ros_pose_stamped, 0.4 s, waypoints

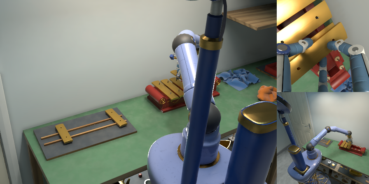R 630 -365 154, 40 -1 -92, 42 -88 20, 37, tips 0 -31 146, 16 9 144, -25 15 146. Base. Camera -627 735 1042, 71 -47 -52, -53 -85 4
pose: {position: {x: 0.6301, y: -0.3652, z: 0.1542}, orientation: {x: 0.950, y: 0.234, z: 0.198, w: 0.054}}
gripper: {position: 0.0369}
thumb: {thumb_x: 0.0000, thumb_y: -0.0313, thumb_z: 0.1460}
index: {index_x: 0.0163, index_y: 0.0091, index_z: 0.1442}
middle: {middle_x: -0.0252, middle_y: 0.0152, middle_z: 0.1458}
base: {forward: 0.0000, left: 0.0000, turn_left: 0.000}

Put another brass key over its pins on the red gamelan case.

pose: {position: {x: 0.6297, y: -0.4195, z: 0.1450}, orientation: {x: 0.950, y: 0.234, z: 0.199, w: 0.057}}
gripper: {position: 0.0224}
thumb: {thumb_x: -0.0010, thumb_y: -0.0104, thumb_z: 0.1377}
index: {index_x: 0.0164, index_y: 0.0096, index_z: 0.1434}
middle: {middle_x: -0.0068, middle_y: -0.0092, middle_z: 0.1318}
base: {forward: 0.0000, left: -0.0002, turn_left: 0.000}
